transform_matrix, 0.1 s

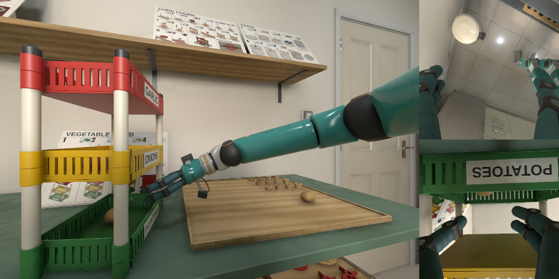R 621 -184 956, 50 77 -40, -84 54 -2, 64, tips 0 -41 145, 12 40 146, -12 40 146. L 234 522 1116, 0 0 -100, 0 -100 0, 126, tips 0 75 145, 12 -74 147, -12 -74 147. Base. Head -36 0. Camera 180 -53 1089, 81 -59 0, -59 -81 0
right matrix: -0.201 -0.841 0.503 0.621 -0.348 0.541 0.765 -0.184 -0.915 -0.021 -0.402 0.956; gripper: 0.064; thumb: 0.000 -0.041 0.145; index: 0.012 0.040 0.146; middle: -0.012 0.040 0.146
left matrix: 1.000 -0.001 0.000 0.234 -0.001 -1.000 -0.001 0.522 0.000 0.001 -1.000 1.116; gripper: 0.126; thumb: 0.000 0.075 0.145; index: 0.012 -0.074 0.147; middle: -0.012 -0.074 0.147
base: 0.000 0.000 0.000
head: -0.630 0.000

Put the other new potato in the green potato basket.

right matrix: -0.217 -0.846 0.488 0.594 -0.376 0.533 0.758 -0.225 -0.901 -0.019 -0.433 0.962; gripper: 0.065; thumb: 0.000 -0.042 0.145; index: 0.012 0.041 0.146; middle: -0.012 0.039 0.146
left matrix: 1.000 -0.001 0.000 0.234 -0.001 -1.000 0.000 0.522 0.000 0.000 -1.000 1.116
